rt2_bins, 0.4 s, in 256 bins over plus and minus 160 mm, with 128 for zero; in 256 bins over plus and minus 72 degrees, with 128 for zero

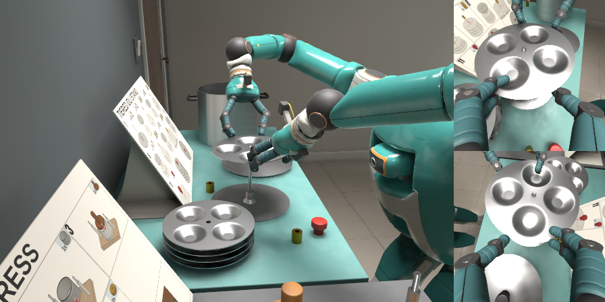R 474 -155 1038, 6 57 -82, 100 -1 7, 64, tips 0 -41 145, 12 40 147, -12 40 147. L 461 9 1021, 17 -72 -68, -98 -18 -6, 65, tips 0 41 145, 12 -40 147, -12 -40 147. Base. Camera 726 766 1356, -20 -91 -36, -98 22 -2

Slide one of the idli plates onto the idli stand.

0 129 128 113 128 128 128 127 128 128 128 128 128 128 128 128 128 129 127 113 128 128 128 128 128 128 128 128 128 128 128 129 128 128 128 128
